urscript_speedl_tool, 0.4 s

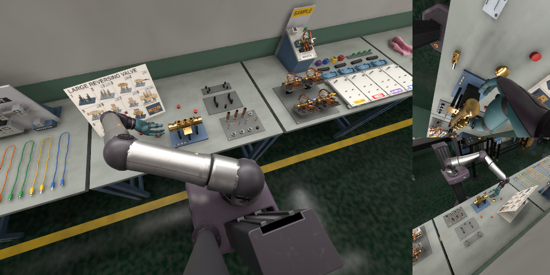R -242 709 418, 98 11 18, -13 99 9, 60, tips 15 9 124, 24 84 125, 6 85 125, -10 40 66, -22 39 59. Base. Camera 822, 0 89 46, 100 0 0

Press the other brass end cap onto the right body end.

speedl(in_tool([-0.010, 0.021, -0.016, -0.35, 0.42, 0.43]), a=5)
rq_move(95)
set_thumb([0.000, 0.000, 0.000])
set_index([0.000, 0.000, 0.000])
set_middle([0.000, 0.000, 0.000])
set_ring([0.000, 0.000, 0.000])
set_little([0.000, 0.000, 0.000])
set_base([0.000, 0.000, 0.000])
